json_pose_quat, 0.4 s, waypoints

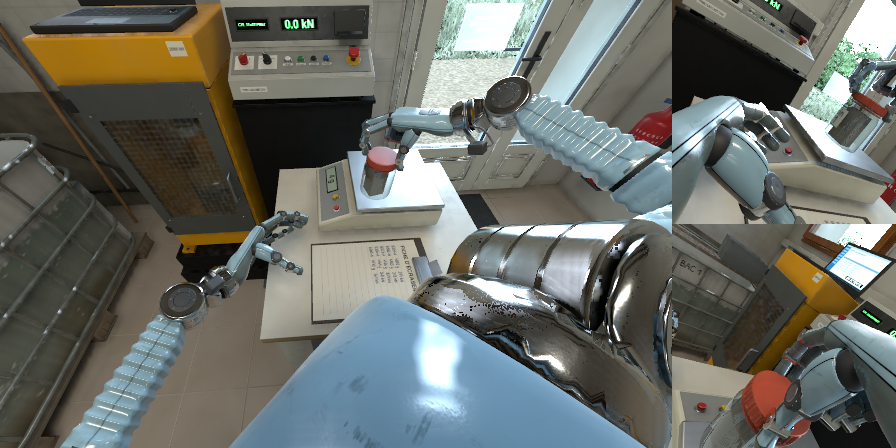R 317 -515 237, 17 8 -98, 96 22 19, 71, tips 18 46 129, 25 134 128, 6 135 128, -9 65 58, -22 63 51. L 358 -259 120, -69 -63 -34, -65 76 -9, 108, tips 16 -23 126, 25 -154 127, 7 -155 128, -11 -155 123, -27 -153 106. Camera 74 -59 583, 42 -49 -76, -76 -65 0
{"right": {"position": [0.317, -0.515, 0.237], "rotation": [0.043, 0.620, 0.778, 0.086], "gripper": 0.071, "thumb": [0.018, 0.046, 0.129], "index": [0.025, 0.134, 0.128], "middle": [0.006, 0.135, 0.128], "ring": [-0.009, 0.065, 0.058], "little": [-0.022, 0.063, 0.051]}, "left": {"position": [0.358, -0.259, 0.120], "rotation": [0.523, 0.261, -0.777, 0.232], "gripper": 0.108, "thumb": [0.016, -0.023, 0.126], "index": [0.025, -0.154, 0.127], "middle": [0.007, -0.155, 0.128], "ring": [-0.011, -0.155, 0.123], "little": [-0.027, -0.153, 0.106]}}

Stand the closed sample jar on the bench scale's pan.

{"right": {"position": [0.333, -0.603, 0.229], "rotation": [0.055, 0.698, 0.710, 0.078], "gripper": 0.056, "thumb": [0.017, 0.063, 0.129], "index": [0.024, 0.118, 0.129], "middle": [0.007, 0.122, 0.128], "ring": [-0.010, 0.064, 0.058], "little": [-0.022, 0.063, 0.050]}, "left": {"rotation": [0.524, 0.260, -0.777, 0.231], "thumb": [0.017, -0.023, 0.126], "ring": [-0.011, -0.155, 0.122], "little": [-0.028, -0.156, 0.103]}}
